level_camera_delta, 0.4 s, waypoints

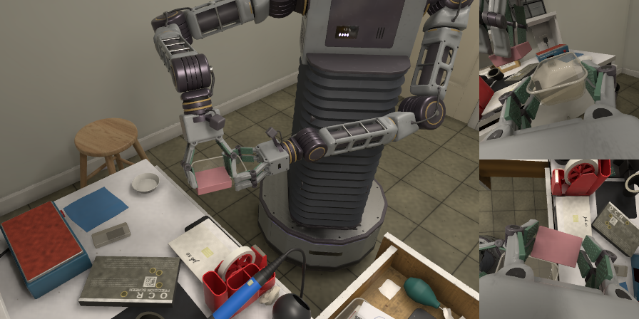R -64 557 620, 18 89 -42, -93 1 -37, 79. L -19 637 729, -93 11 -34, -34 0 94, 84. Camera 707, 0 64 77, 100 0 0

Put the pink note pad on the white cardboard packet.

R490543414499500501496 L501499501500500500496
